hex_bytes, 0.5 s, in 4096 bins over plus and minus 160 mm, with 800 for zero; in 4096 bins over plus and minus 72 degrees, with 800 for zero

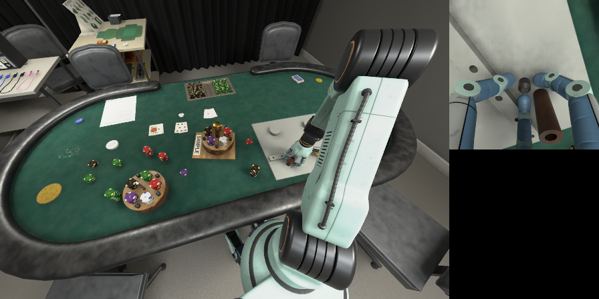R 368 693 406, 1 100 -1, -72 0 -69, 28, tips 0 -22 147, 19 11 146, -19 11 146. Base. Camera 1477, 0 83 56, 100 0 0

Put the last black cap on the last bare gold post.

800800800800800800EB580086E7FA79F7C480485E7C3806800800800
